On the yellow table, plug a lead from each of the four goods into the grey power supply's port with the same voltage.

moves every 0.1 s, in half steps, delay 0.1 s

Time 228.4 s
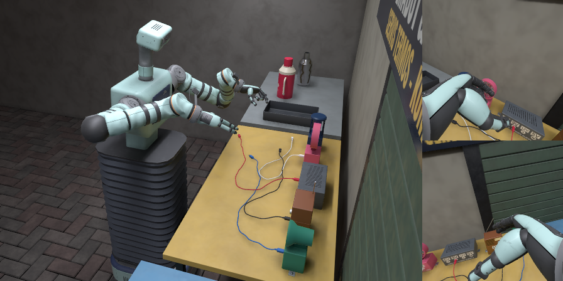C529 R515658558561558555567500426081t513490603i518589604m503590605e408640514 L558671642538553424411500455032t513491604i512430605m505463562e517700716

B505519512
B507527517
B509536522
B511543527
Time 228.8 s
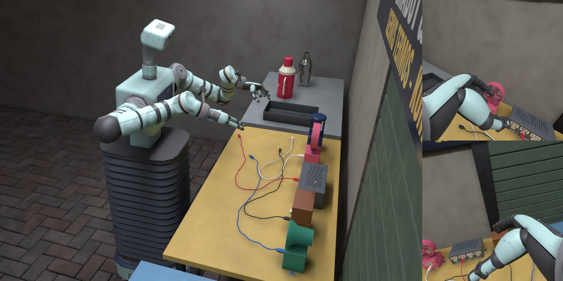C529 R524659569558557558570500429081t513490603i518589604m503590605e418641520 L563671655542553426413501451032t513491604i512430605m505463562e519700727

B512548531
B512553534
B513558536
B514562539
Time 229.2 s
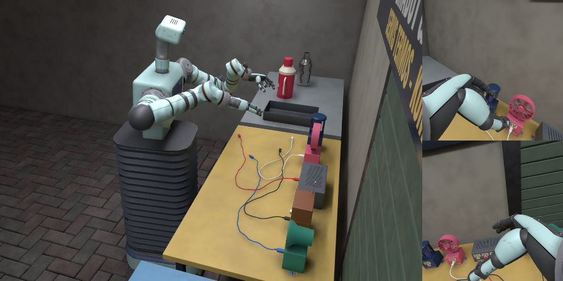C529 R543659600552557563577500436081t513490603i518589604m503590605e440640539 L574671689549553431418501443032t513491604i512430605m505463562e522700754

B515565541
B515566541
B515566542
B515566542
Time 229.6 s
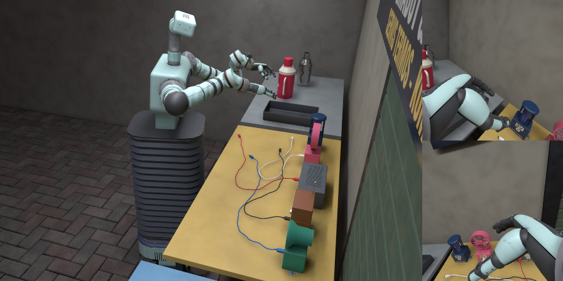C529 R563658642544558569584500446081t513490603i518589604m503590605e468640568 L582671734557553437426500433032t513491604i512430605m505463562e522700791

B515565541
B515562539
B514559537
B512555534
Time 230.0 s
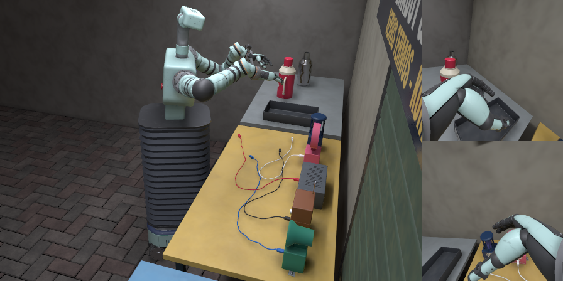C529 R577658685535558574590500457081t513490603i518589604m503590605e492640600 L584671779565553445435500424032t513491604i512430605m505463562e518700828

B511549531
B510543527
B509536523
B507529518
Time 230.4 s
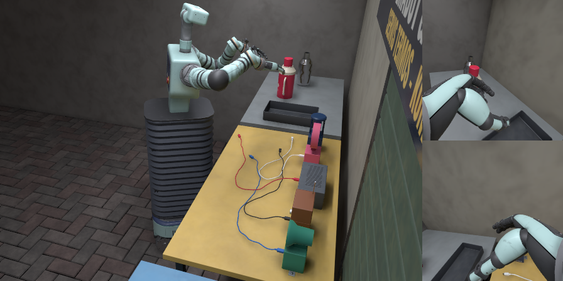C529 R583658718528558577594500466081t513490603i518589604m503590605e508640626 L582671812569553451442500418032t513491604i512430605m505463562e511700856

B505521513
B504513508
hold
hold
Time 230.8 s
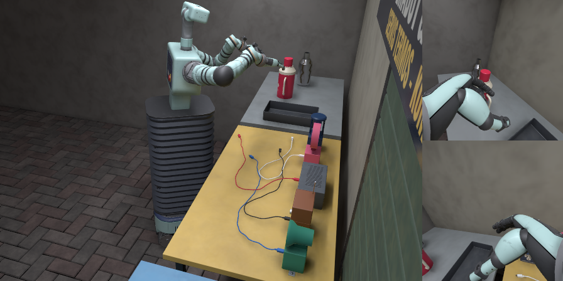C529 R585658731525558578595500469081t513490603i518589604m503590605e514640639 L581671825571553454445500416032t513491604i512430605m505463562e507700869

hold
hold
hold
hold
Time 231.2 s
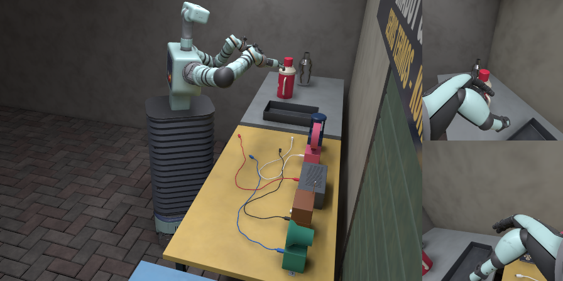C529 R585658729525557578595500469081t513490603i518589604m503590605e514640639 L581671823571553454445501416032t513491604i512430605m505463562e507700869

hold
hold
hold
hold
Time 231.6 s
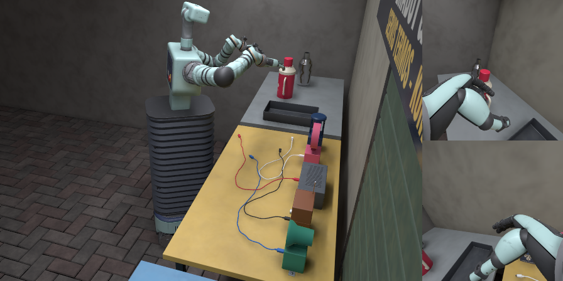C529 R585658730525558578595500469081t513490603i518589604m503590605e514640639 L581671824571553454445500416032t513491604i512430605m505463562e507700869

Ri499500500m500494500
Ri498500500m500472495
Ri496500500m501453477
Ri496500500m502458464
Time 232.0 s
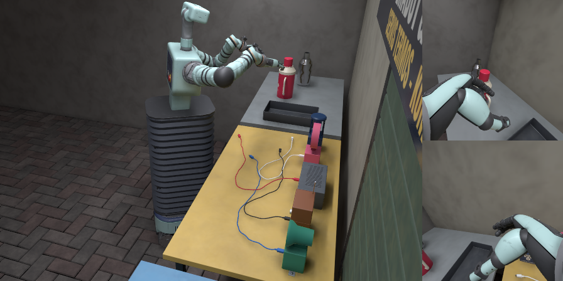C529 R585658730525557578595500469077t513490603i516589604m503570603e514640639 L581671824571553454445501416032t513491604i512430605m505463562e507700869

Rm503477467
hold
hold
Rm500500495
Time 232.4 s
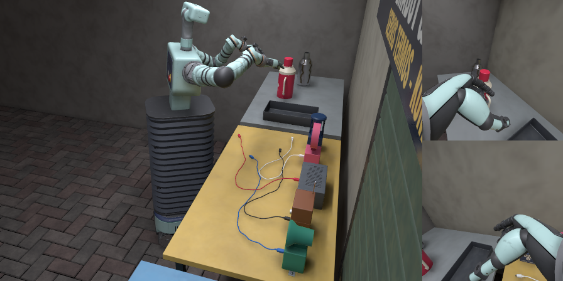C529 R585658730525557578595500469060t513490603i513588604m505537566e514640639 L581671824571553454445501416032t513491604i512430605m505463562e507700869

hold
Re508514500
Re513526499
Re515534498
Re520542501
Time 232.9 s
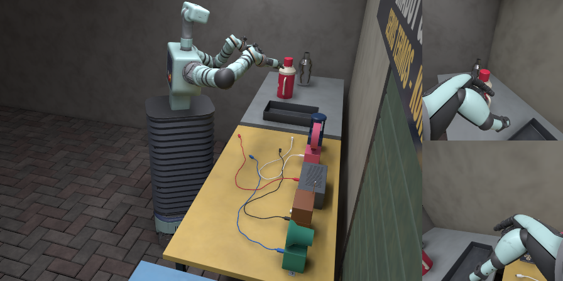C529 R585658730525558578595500469060t513489603i513588604m505537562e515643639 L581671824571553454445500416032t513491604i512430605m505463562e507700869

Re525556500
R498498500t500502501i500497501e526562503
R498508493t500508501i500492501e510542501
R498520483t500512501i500488501
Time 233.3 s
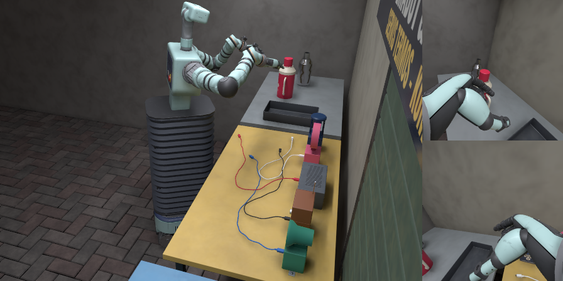C529 R585658730525558578595500469060t513490603i513587605m505537562e520654639 L581671824571553454445501416032t513491604i512430605m505463562e508700869

R501540465500498500500t500512501i500490500
R501562449
R501576438498498500500t500505499i500495499e444552475
R503586433498496501500t500503498i500497499e451588483
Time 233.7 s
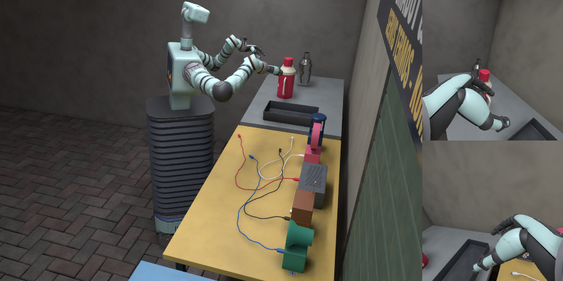C529 R586668722524557578595500470039t513504606i513574606m505537562e511657635 L581671824571553454445500416032t513491604i512430605m505463562e507700869

R506590427498496501500t500500499i499500500e447586489
R506588427t500507500i500490500m500499499
R503586431498498500500t500501500i500499500m500499500
R503586433498496501500t500506500i501495500
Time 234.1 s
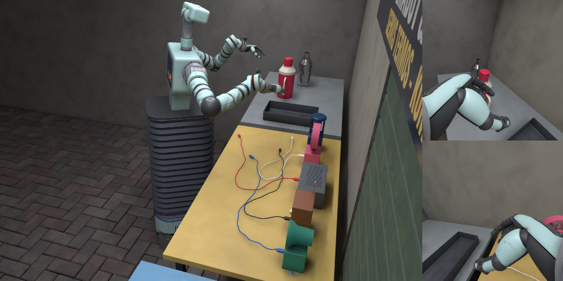C529 R588687706522558578596500473034t513507605i513569606m505537562e499675632 L581671824571553454445500416032t513491604i512430605m505463562e507700869

R503586433t500501500i500504500
R503586431496498499500
R505586431496496499500t500499500e477542509
R505586431e483558516
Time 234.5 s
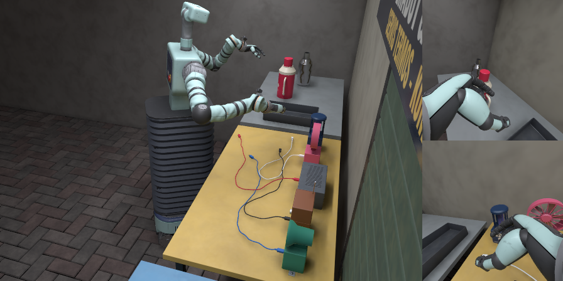C529 R589707691520559578597500475030t513510605i513569606m505536562e490682632 L581671824571553454445501416032t513491604i512430605m505463562e507700869

R505586431498498500500e488568524
R503586431496496501500e495570530
R504586435496496501500
R504586443496496499500
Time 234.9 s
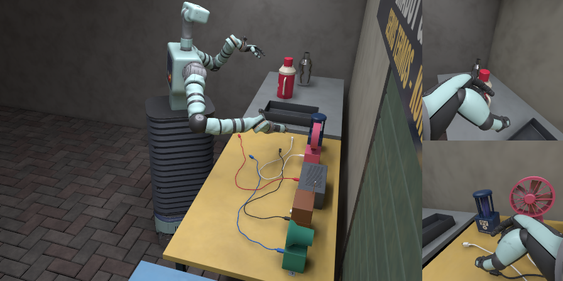C529 R590727675518560578597500477031t513509605i513570606m505536562e487697637 L581671824571553454445501416032t513491604i512430605m505463562e507700869

R504578462
R505566481
R503544497498500501500
R500524506
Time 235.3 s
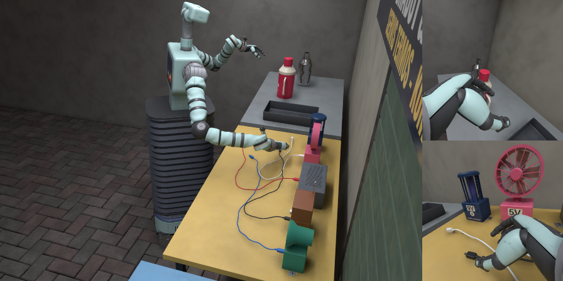C529 R592746666517560578598500479031t513509605i513570606m505536562e490709644 L581671824571553454445501416032t513491604i512430605m505463562e507700869

hold
R499498504498500500500
hold
hold
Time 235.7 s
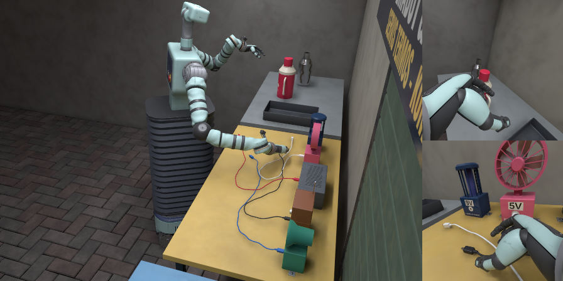C529 R592749666516561577598500480031t513509605i513570606m505536562e491711646 L581671824571553454445501416032t513491604i512430605m505463562e507700869

R498498508t500503500i500498500
R500500515t500505500i500496500
R502506525i500496500
R504510534500498500500t500504500i500495500
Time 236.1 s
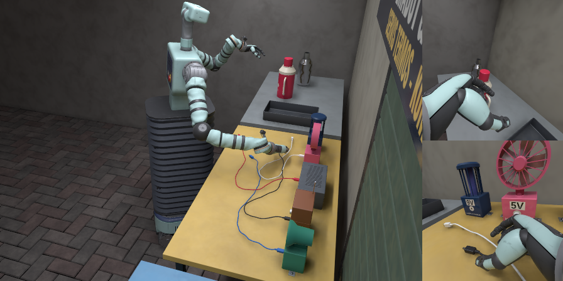C529 R592750668516561577598500480028t513512605i513568606m505536562e491711646 L581671824571553454445501416032t513491604i512430605m505463562e507700869

R504512534t500504500i500495500
R504514532t500504500i500495500
R503512528t500504500i500494500
R501512521t500505500i500494500
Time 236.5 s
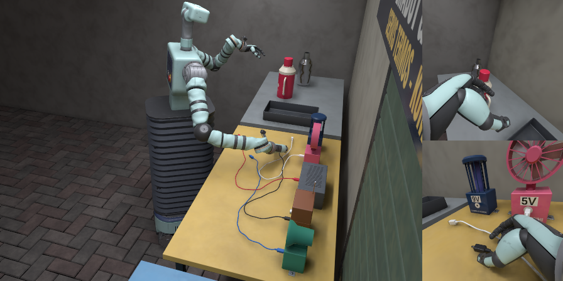C529 R594753675515561578598500480020t513516605i513562606m505536562e492714649 L581671824571553454445501416032t513491604i512430605m505463562e507700869

R499508512t500505500i500494500
R499504506t500505500i500494500
Rt499505500i500494500
Rt499505500i500494500
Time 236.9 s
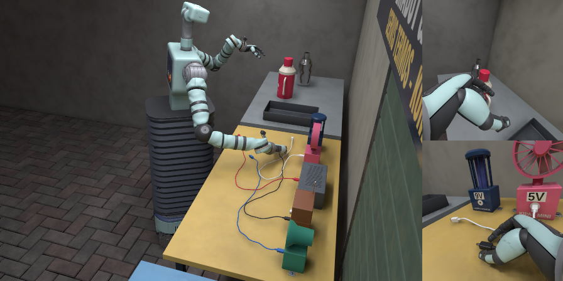C529 R594756678515561578598500480011t513522605i513555606m505536562e493715650 L581671824571553454445501416032t513491604i512430605m505463562e507700869

Rt500505500i501494500
Rt500506500i501493500
Rt500502499i500496499
Rt500508497i501491496m500500499
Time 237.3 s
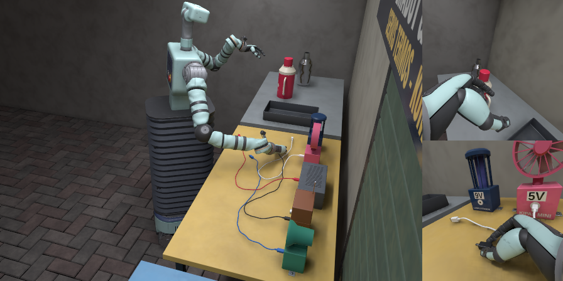C529 R594756678515561578598500480004t513526605i513549606m505536562e493715650 L581671824571553454445501416032t513491604i512430605m505463562e507700869

Rt501515494i502485493m500500498
Rt502521492i503482491m500500497
Ri503482492m500500497
R498488501500502500500t503519493m500500497
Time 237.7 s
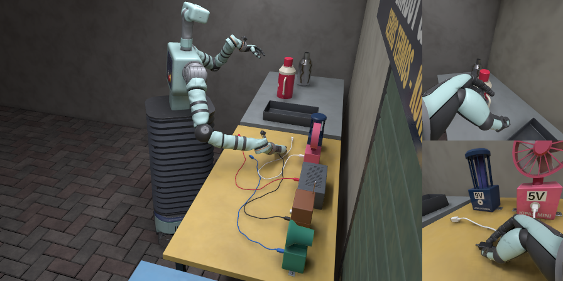C529 R594756678515561578598500480002t512527604i514547605m505536560e493715650 L581671824571553454445501416032t513491604i512430605m505463562e507700869

R498476501500508500500m500500497
R493466488500520500500t506518494
R489456472498532500500m500500497
R483454461500540500500
